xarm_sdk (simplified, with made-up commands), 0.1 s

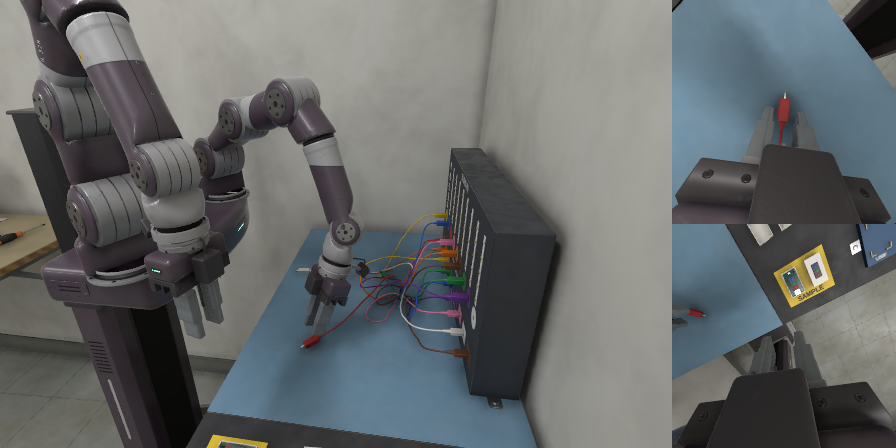R 255 -292 230, 5 -2 -100, -30 -95 0, 26. L 356 -60 51, -29 -22 -93, -60 80 0, 26. Base. Camera 526 -681 562, -17 90 -40, 98 17 -3
right.set_servo_cartesian([255.3, -292.3, 230.0, 179.9, -2.9, -17.4])
right.set_gripper_position(232)
left.set_servo_cartesian([356.1, -60.3, 51.3, -179.9, -21.5, -143.3])
left.set_gripper_position(233)
base.move(0.0, 0.0, 0.0)

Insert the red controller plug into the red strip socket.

right.set_servo_cartesian([255.2, -292.3, 230.1, 179.9, -2.9, -17.4])
left.set_servo_cartesian([355.9, -60.6, 46.5, -180.0, -21.5, -144.2])
base.move(-0.1, 0.0, 0.0)
